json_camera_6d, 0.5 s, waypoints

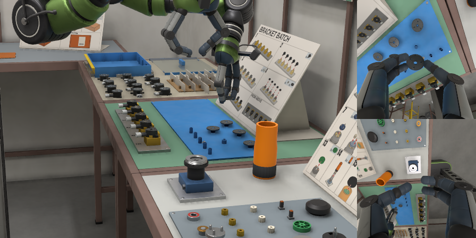R 31 -124 1169, -2 96 28, -96 6 -27, 17, tips 0 -17 129, 12 16 130, -12 16 131. L 124 -62 1554, -2 96 28, -44 24 -87, 30, tips 0 23 145, 12 -24 146, -12 -24 146. Base. Camera 1311, 2 -96 -28
{"right": {"position": [0.031, -0.124, 1.169], "rotation": [0.271, 0.275, -0.922, -0.962, 0.055, -0.266], "gripper": 0.017, "thumb": [0.000, -0.017, 0.129], "index": [0.012, 0.016, 0.130], "middle": [-0.012, 0.016, 0.131]}, "left": {"position": [0.124, -0.062, 1.554], "rotation": [0.898, 0.136, -0.417, -0.439, 0.242, -0.865], "gripper": 0.030, "thumb": [0.000, 0.023, 0.145], "index": [0.012, -0.024, 0.146], "middle": [-0.012, -0.024, 0.146]}, "base": [0.000, 0.000, 0.000]}

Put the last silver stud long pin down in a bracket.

{"right": {"position": [0.039, -0.103, 1.243], "rotation": [0.724, 0.206, -0.659, -0.690, 0.192, -0.698], "gripper": 0.017, "thumb": [0.000, -0.018, 0.129], "index": [0.012, 0.015, 0.131], "middle": [-0.012, 0.017, 0.130]}, "left": {"position": [0.069, -0.077, 1.609], "rotation": [0.964, 0.090, -0.249, -0.264, 0.277, -0.924], "gripper": 0.015, "thumb": [0.000, 0.016, 0.143], "index": [0.012, -0.018, 0.145], "middle": [-0.012, -0.018, 0.145]}, "base": [0.000, 0.000, 0.000]}
